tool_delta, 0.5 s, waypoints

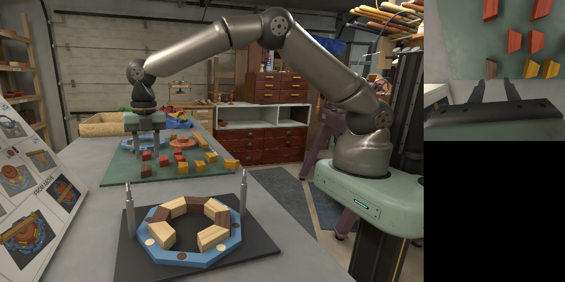R -186 212 616, 1 100 0, 94 0 34, 42. Base. Camera 293, 0 27 96, 100 -1 0

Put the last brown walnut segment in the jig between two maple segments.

R515495510500500509500 B500500500
